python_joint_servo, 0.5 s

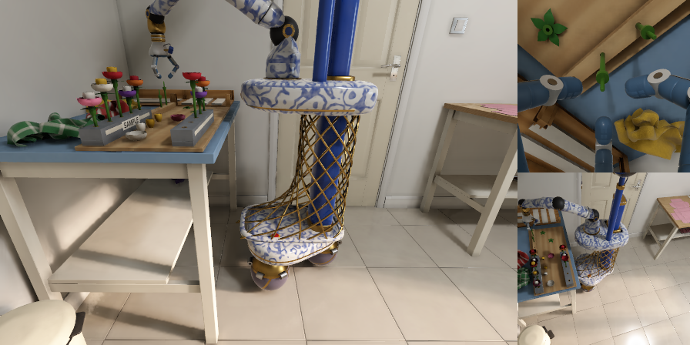R joints -13 54 -47 77 40 66 -58, 600 -134 957, 0 0 -100, 94 34 0, 43, tips 0 -30 134, 26 15 134, -26 15 134. Torso joints 573. Base. Camera 167 1120 1015, -1 -92 -39, -100 1 1
arm.servo_j([-0.223, 0.935, -0.820, 1.349, 0.704, 1.156, -1.016])
arm.gripper.move(0.043)
arm.move_thumb(0.000, -0.030, 0.134)
arm.move_index(0.026, 0.015, 0.134)
arm.move_middle(-0.026, 0.015, 0.134)
torso.move(0.573)
base.move(0.000, 0.000, 0.000)

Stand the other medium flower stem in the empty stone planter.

arm.servo_j([-0.226, 0.976, -0.823, 1.361, 0.745, 1.124, -1.039])
arm.gripper.move(0.031)
arm.move_thumb(0.000, -0.027, 0.133)
arm.move_index(0.018, 0.011, 0.132)
arm.move_middle(-0.018, 0.011, 0.131)
